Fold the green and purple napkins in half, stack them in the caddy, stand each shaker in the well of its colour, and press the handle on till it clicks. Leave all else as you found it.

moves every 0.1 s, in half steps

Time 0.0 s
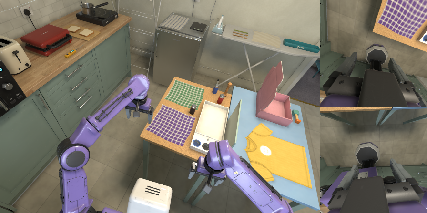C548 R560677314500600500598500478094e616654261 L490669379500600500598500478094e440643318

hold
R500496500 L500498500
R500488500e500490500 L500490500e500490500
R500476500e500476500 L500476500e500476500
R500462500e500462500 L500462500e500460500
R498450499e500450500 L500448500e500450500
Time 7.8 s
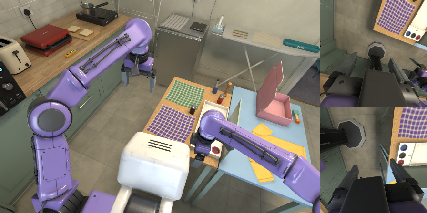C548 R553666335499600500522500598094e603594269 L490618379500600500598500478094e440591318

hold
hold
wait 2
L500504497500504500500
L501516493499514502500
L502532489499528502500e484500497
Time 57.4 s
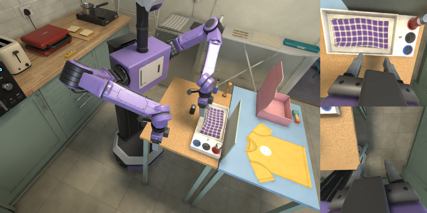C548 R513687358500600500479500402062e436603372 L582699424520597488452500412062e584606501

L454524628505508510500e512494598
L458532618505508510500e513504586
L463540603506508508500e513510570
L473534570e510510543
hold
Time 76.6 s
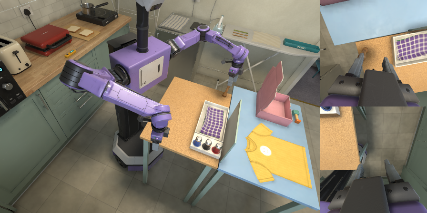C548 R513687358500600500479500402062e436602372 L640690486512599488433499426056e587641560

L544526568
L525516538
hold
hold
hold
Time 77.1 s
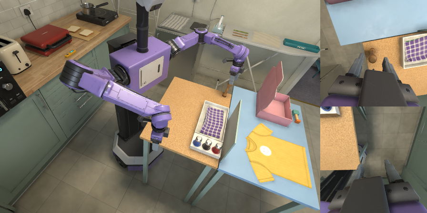C548 R513687358500600500479500402062e436602372 L644693492513598488433500426056e585647564

hold
L502528501
L502554501
L500582500
L500592500
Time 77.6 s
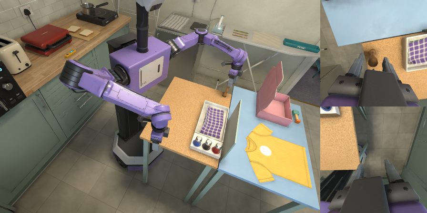C548 R513687358500600500479500402062e436602372 L645701492513599489433500425056e585648564

L500594500498500499500
L500588500
L500574500
L500556500
L500532500
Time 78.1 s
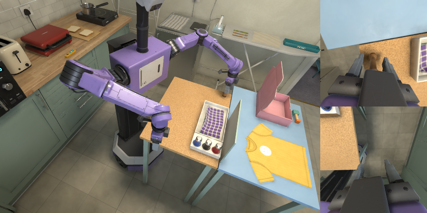C548 R513687358500600500479500402062e436602372 L645716492513598488433500425056e585650563

hold
L500504500
L500502500500500500460
L500500500500500500460
L500500500500500500460
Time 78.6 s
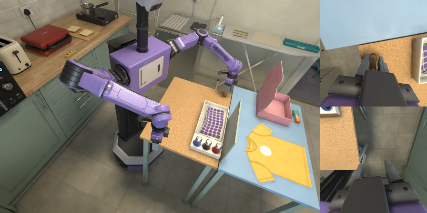C548 R513687358500600500479500402062e436602372 L645717492513598488433500426028e585649563

L500500500500500500490
L498500499500500500490
L498500499500500500490
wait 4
L490468481500492500500
L479438457500484500500
L464416429500476500500
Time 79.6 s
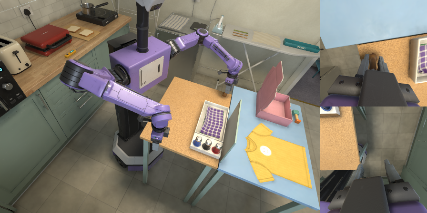C548 R513687358500600500479500402062e436602372 L644714490514598488436500423028e586648563

L454416409500468500500e525428453
L445426396499464502500
L443436386499460502500
L438448379499458502500
L437458375499456502500
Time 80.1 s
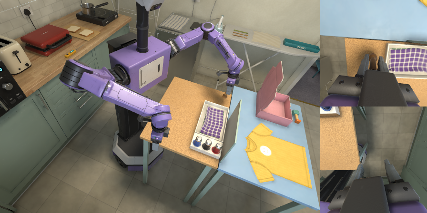C548 R513687358500600500479500402062e436602372 L634700470516598492456500410028e591631550

L434466373500456500500e513412379
L434474373500454500500
L433478370499454502500
L433482370497454500500e488442359
L433484370497454500500e481452358
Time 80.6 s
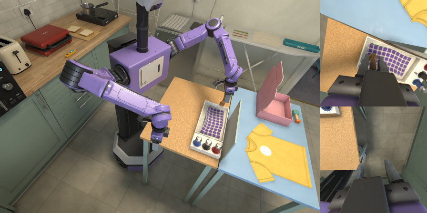C548 R513687358500600500479500402062e436602372 L621694445517599498486500401028e592615524

L432486368497454500500e472464359
L432490368497454500500e465474358
L432496368497454500500e458486357
L433506370500454500500e454500358
L435516371500454500500e450516360
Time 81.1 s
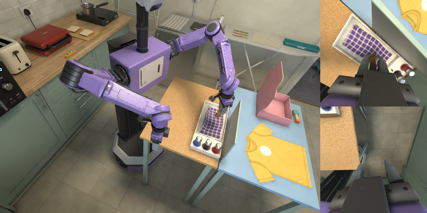C548 R513687358500600500479500402062e436602372 L608693419517598503517500402028e585610495

L437526375498456499500e449530367
L441536382497458500500
L447542397497464500500
L459546416497470500500
L474534445
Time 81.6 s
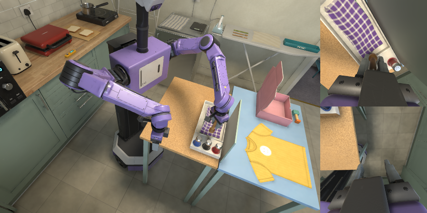C548 R513687358500600500479500402062e436602372 L596700397515599508544501410028e575617471

L488520471
hold
hold
hold
hold
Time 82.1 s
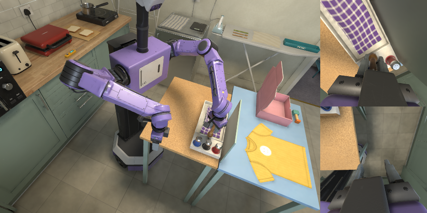C548 R513687358500600500479500402062e436602372 L594702394515599508547500412028e574620467

hold
L495504488
L491508476
L490512475
L494512479
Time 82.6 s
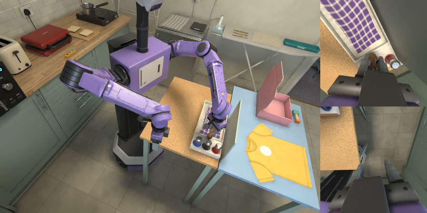C548 R513687358500600500479500402062e436602372 L593703391515599508547500412028e572622465

L498514490
L500514497
L500514500
L499516502
L500518500
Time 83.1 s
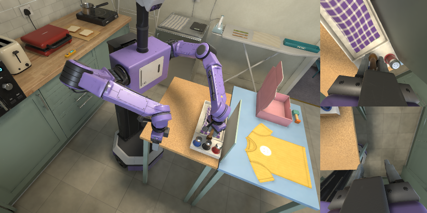C548 R513687358500600500479500402062e436602372 L593706390515599508547500412028e572624464

L500520500e505512497
L500520500e505514497
L500520500e505514497
L500518500
L500518500
